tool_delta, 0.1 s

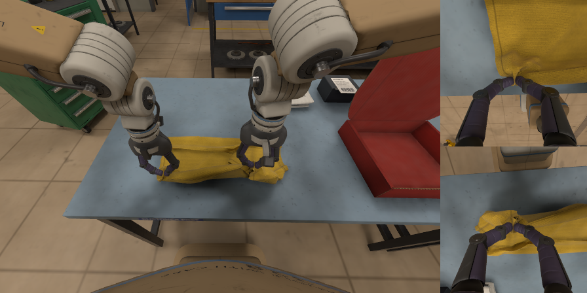R 88 370 229, 0 100 -1, -99 0 12, 0, tips 0 -9 145, 0 7 144. L -160 414 230, -1 100 -8, 100 1 -1, 0, tips 0 10 145, 0 -6 144. Base. Head 0 52. Camera 485, 0 79 61, 100 0 0

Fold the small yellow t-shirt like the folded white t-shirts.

R479502500500499498501t500520489i500471482 L512500499500499500501t500479489i500527484 B500500500
